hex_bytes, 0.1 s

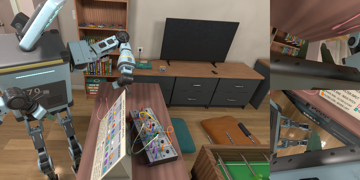R -376 596 610, 33 85 41, 77 0 -63, 0. L -104 681 1042, -41 72 56, -81 1 -59, 36. Base. Camera 781, 4 55 83, 100 -7 0

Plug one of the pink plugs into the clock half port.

800800800800800800FF381984B83282F7E7823ABA800800800
